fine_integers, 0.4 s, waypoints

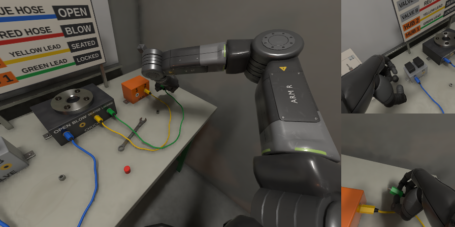R 598 -330 68, 34 2 -94, 8 -100 0, 4, tips 19 33 107, 19 59 108, 6 45 62, -10 43 55, -22 42 50. L 407 302 238, 6 -31 -95, -99 -17 -1, 17, tips 17 -25 106, 17 -70 108, 7 -43 74, -10 -40 66, -22 -39 60. Base. Head -33 36. Camera 158 -47 432, 56 -44 -70, -54 -84 10
59752,-32986,6811,-30824,-1195,-5426,366,1889,3305,10659,1908,5871,10783,621,4470,6248,-982,4268,5529,-2222,4202,5044,40719,30159,23752,22316,-18786,3672,1697,1692,-2462,10605,1721,-7001,10754,661,-4315,7388,-974,-4038,6623,-2155,-3936,5955,0,0,0,-5768,6267

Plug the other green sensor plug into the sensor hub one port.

56731,-25019,4253,-30190,-4902,-4803,0,1941,4298,10004,2038,4743,10217,621,4472,6239,-982,4368,5529,-2182,4184,5070,40753,30179,23705,22317,-18781,3669,1744,1642,-2477,10584,1684,-7000,10691,663,-4316,7399,-976,-3973,6554,-2135,-3937,5958,5,-15,1,-5741,6271
